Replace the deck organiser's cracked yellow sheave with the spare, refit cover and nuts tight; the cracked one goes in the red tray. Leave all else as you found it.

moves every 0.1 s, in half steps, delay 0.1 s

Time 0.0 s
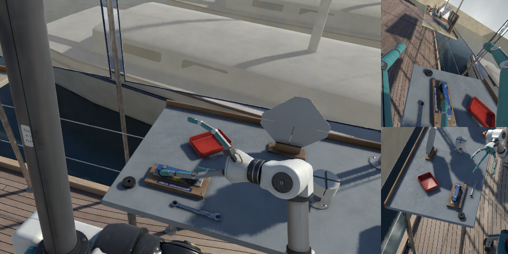C537 R504644415420526553556505583175t500404700i583548700m417548700e573703336

R497498499
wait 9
R496496500494504501500t500506500i495497500m505497500
R496496502484510503500t500512500i490494500m510494500
R496496506469518505500t500512500i490494500m510494500
R497498508457526506500t500511500i491495500m509495500
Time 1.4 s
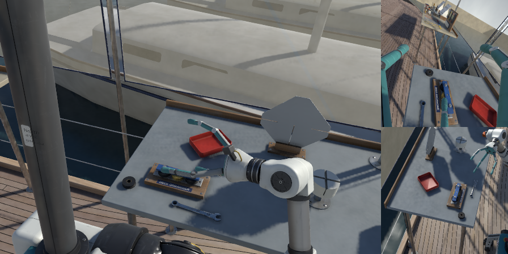C537 R504644416422529555560512579157t500415700i574542700m426542700e575700335

R496498511450534510500t500511500i490495500m510495500
R497498512448540511500t500511500i490495500m510495500
R495498513447542513500t500511500i491495500m509495500
R496498515448544515500t500511500i491494500m509494500
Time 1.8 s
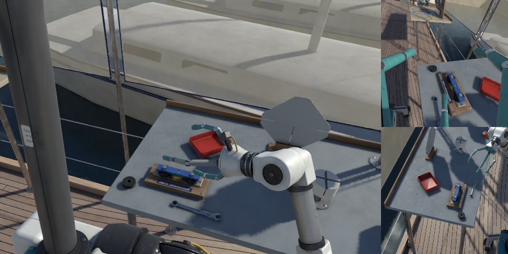C537 R504645418431542559573536558131t500429700i562536700m438536700e585685333

R496500515449546519500t500511500i491494500m509494500
R496502515452548520500t500511500i490494500m510494500
R496504515452550520500t500511500i490494500m510495500
R496504515453552522500t500511500i490494500m510495500e524420509
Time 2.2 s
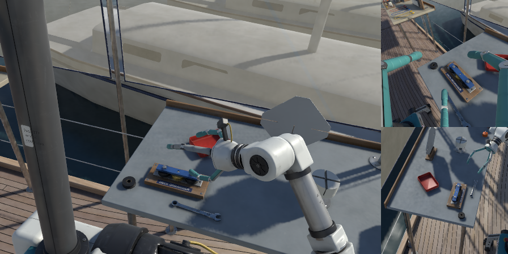C537 R505647421443553562579557524103t500443700i550529700m450529700e593668331

R496506515455554523500t500511500i490494500m510494500e513434525
R494508516456556524500t500512498i490494500m510494500e507452541
R494510516459558525500t500512487i490494491m510494492e502462548
R495512518461558525500t500512478i489494481m510494482
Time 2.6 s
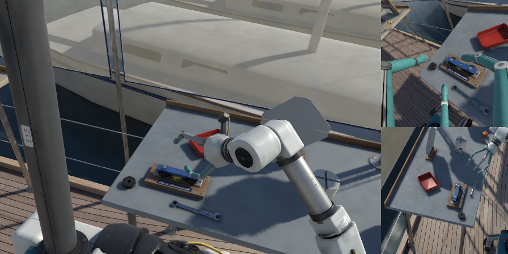C537 R506649424455563564571568483072t500459696i537521698m463522698e594658338

R497512517461560526500t500512472i490494471m510494472
R496514515464560527500t500511481i491495477m509495476
R497516517465562529500t500511490i492495487m509495486
R494518516467564528500t500509497i491495496m509495495
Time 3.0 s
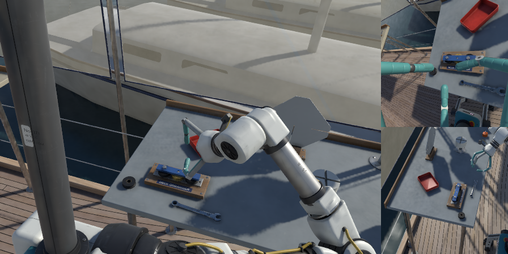C537 R507652427467570563548570447041t500474668i524513669m476514669e593654349

R495520518469564529500t500506499i495497499m505497499
R497522517471566528500t500505500i495497500m505497500
R497524517474566529500t500502499i497499498m503498498
R497524517476568529500t500509495i489494494m511494494
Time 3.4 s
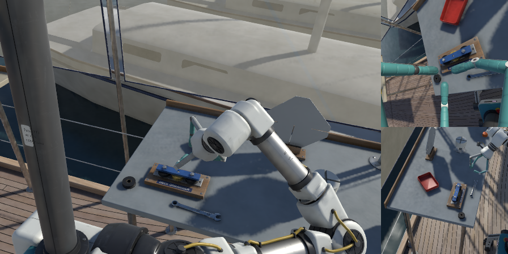C537 R507656429476576561517565426026t500481667i518510668m482510668e591653357

R497526517477568530500t500501499i498499499m502499499
R497530517479570531500t500506497i493496497m507496497
R499532516481570531500t500496504i504502504m496502504e493488519
R497532517484570532500e495486513
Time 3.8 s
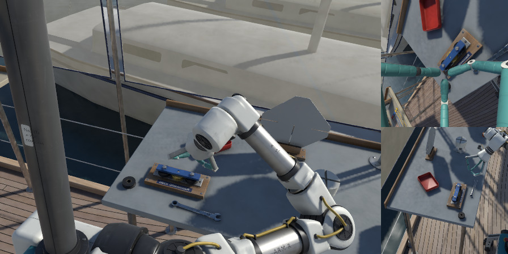C537 R508662433486581558470552420012t500487665i511506664m489506664e587652367

R499532516485570531500t500496503e499478507
R497534517488572532500e501482506
R499538518490572531500
R497540517493572532500
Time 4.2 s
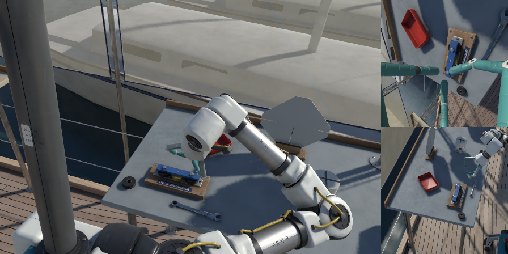C537 R509669436495583555432537437021t500483668i515508668m485508668e586648370

R497540517494570531500e495500509
R499538516496568530500e496498506
R499530512497558523500
R497522508499544518500
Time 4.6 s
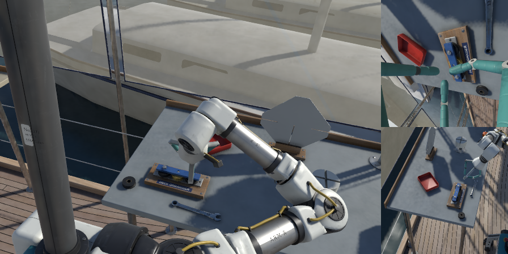C537 R509675438502585553408522468021t500483668i515508668m485508668e584648373

R498512505499526512500
hold
R497500499
hold
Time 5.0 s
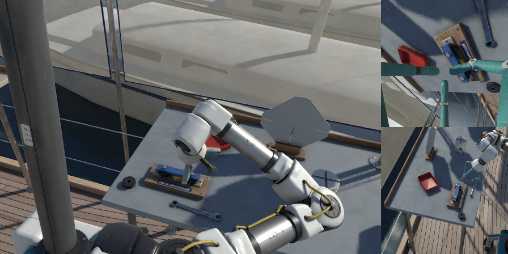C537 R509677439503585553404517479021t500483668i515508668m485508668e584649374

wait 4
R495494498
hold
hold
R497498497
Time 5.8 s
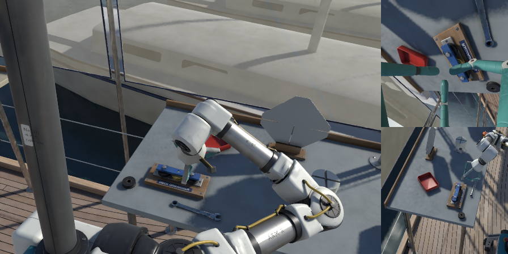C537 R509677439503585553404517479021t500483668i515508668m485508668e583649374

hold
hold
Re508488488
Re516462477
R497496499e518440472
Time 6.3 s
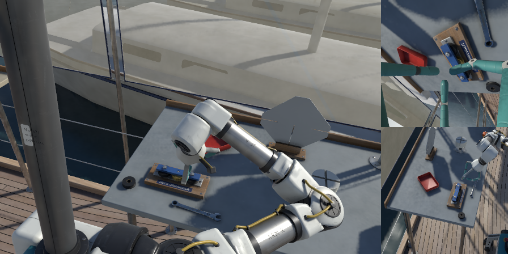C537 R509677439503585553404517479021t500483668i515508668m485508668e584647374

Re520428467
Re516430468
Re514430467
Re511428466
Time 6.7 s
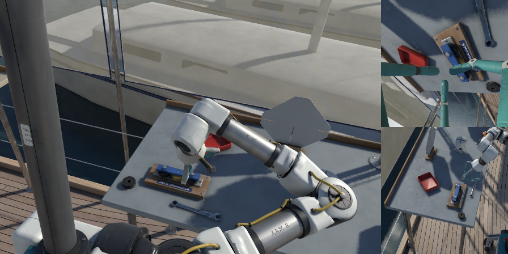C537 R509677439504585553404517479021t500483668i515508668m485508668e586635370

Re508428465
Re505430467
Re503432468
Re498432472
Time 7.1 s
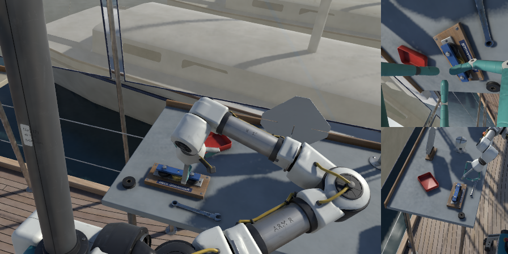C537 R509677439504585553404517479021t500483668i515508668m485508668e587622366

Re496436471
Re493432470
Re491434471
hold
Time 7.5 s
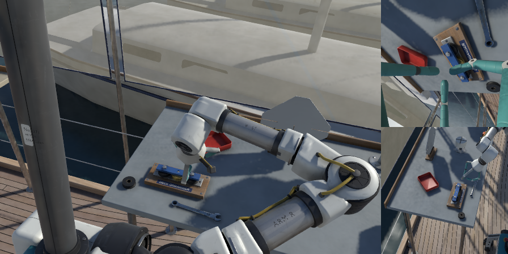C537 R509677439504585553404517479021t500483668i515508668m485508668e586613363

hold
hold
hold
hold
R498504501495504502500
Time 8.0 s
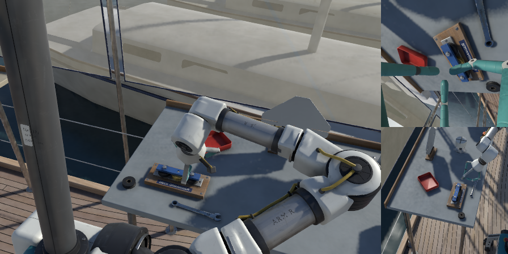C537 R509677439503585553404517479021t500483668i515508668m485508668e585608361

R498512505489510505500
R500524513478520510500
R500534520472528515500
R500540524466534518500
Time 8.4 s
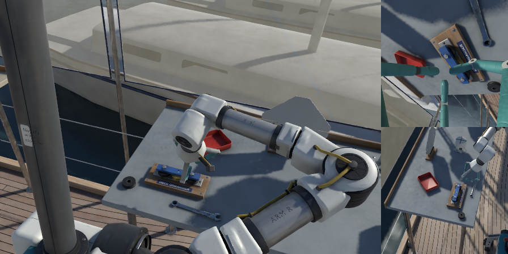C537 R509681440504590544401510487021t500483668i515508668m485508668e583609365

R501546526462536517500
R501546526461538516500e478518552
R501548526460538514500
R501546526463538510500
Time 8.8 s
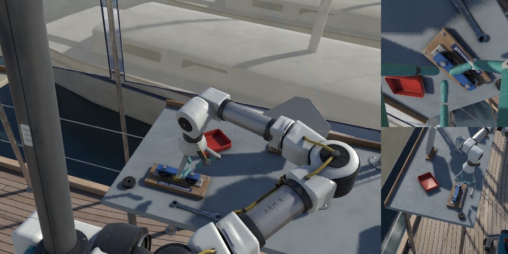C537 R510689443501598522400500507021t500483668i515508668m485508668e579612374

R502544523464536508500
R500536520469530505500
R500526515477524502500
R499514507487514501500
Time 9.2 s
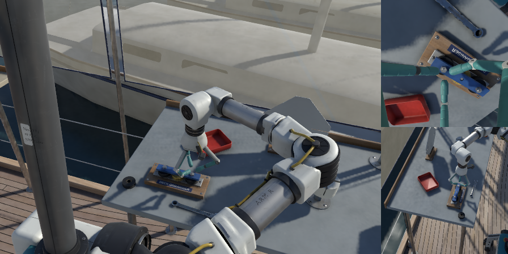C537 R510696446500600503403499526021t500483668i515508668m485508668e574615383

hold
hold
R497498499
hold
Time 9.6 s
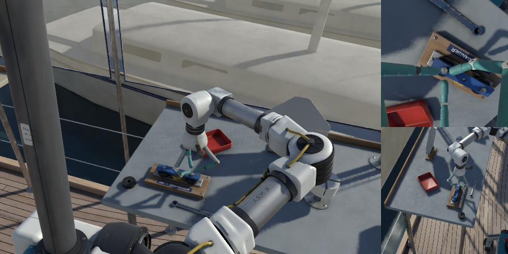C537 R510697446500600500404500529021t500483668i515508668m485508668e573616384

hold
R497500499
R499504498
R499510498
R499512498
R497514499
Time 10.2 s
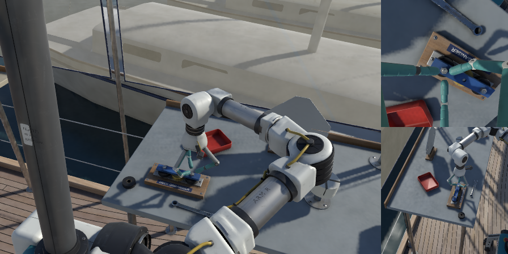C537 R510699446500600500404500528021t500483668i515508668m485508668e574617384

R497512499
R497512499
R499512498
R499514498
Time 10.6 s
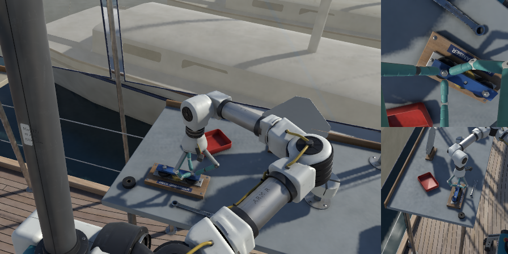C537 R510701446500600500404500528021t500483668i515508668m485508668e574617384

R497514499
R497512499
R497496499
R497496499
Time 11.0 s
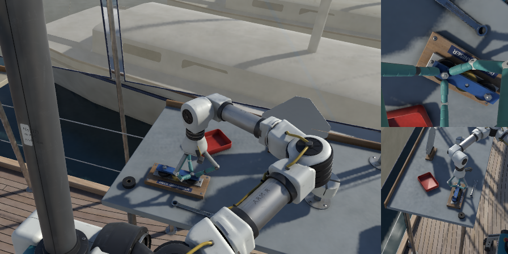C537 R511703446500600500404500529021t500483666i515508667m485508667e574618385

hold
Rt500499501
hold
Rt500499501
Rt500502501i497499500m503499500
Rt500505500i495498500m505497500
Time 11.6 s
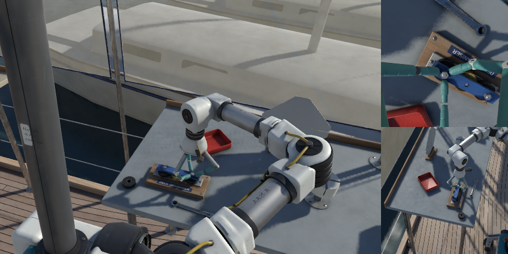C537 R510702446500600500404500528021t500483668i514508668m485508668e574618385

R497500499t500505500
Rt500505500i496497500m504497500
Rt500505500i496497500m505497500
Rt500501500i499499499m501499499
Rt500502498i496498497m504498497
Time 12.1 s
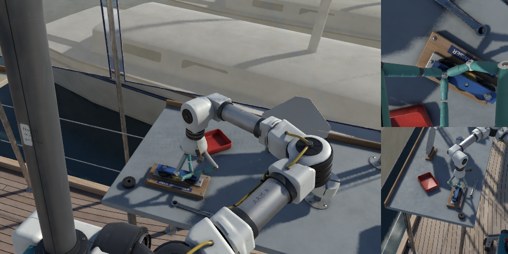C537 R510702446500600500404500528010t500489668i510506669m490505669e574618385

Rt500504496i493496495m506497495
Rt500506496i492496495m508496495
R499498498500494500500m507496496
R499498498500486500500t500505498
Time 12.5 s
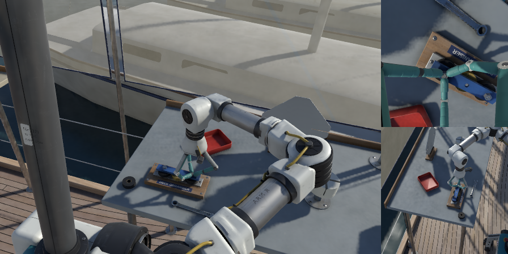C537 R510703446500600500404500528008t500490666i509506667m491505667e574619385

R497498499499472498500
R497498499499456498500t500504498
R497498499500424500500
R497498499500394500500
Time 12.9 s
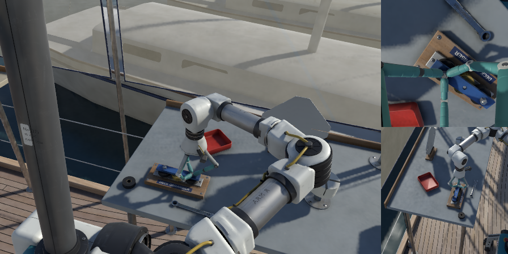C537 R510703446500600500401500511008t500490666i509506667m491505667e574619385

R499498498500370500500e505512498
R497498499500362500500
R497498499500360500500
R499498498500360500500
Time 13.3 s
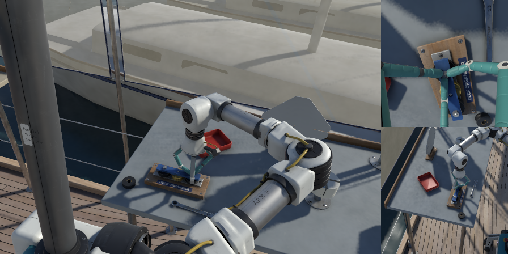C537 R510702446500600500424500435008t500490666i509506667m491505667e574621385

R499498498500360500500
R499498498500360500500e504512498
R498498501500360500500
R498498501500360500500
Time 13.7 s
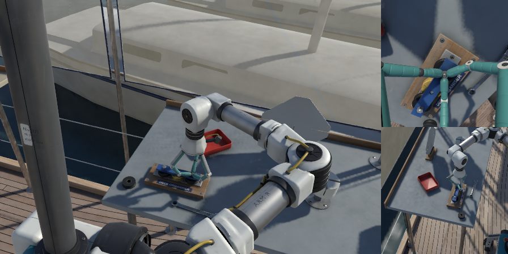C537 R510702446500600499494499400008t500490666i509506667m490505667e574623385

R498498501501358502500
R499498498501358502500e504512498
R499498498501360502500
R497498499502360499500
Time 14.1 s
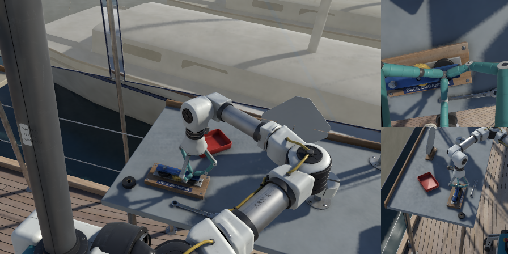C537 R510702446500600500561500420008t500490666i509506667m490505667e575625385

R497498499502360499500t500503499m509497495
R498500501500360500500e504510498
R498500501500360500500t500503499m507496496
R498500501500360500500
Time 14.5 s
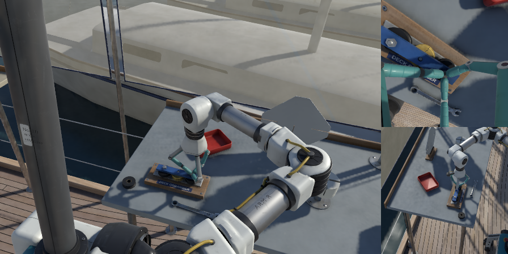C537 R511702446500600500600500498007t500491665i509506667m491505667e575626385

R497502499500358500500
R497502499500358500500e502510499
R497500499500360500500
R497500499500360500500
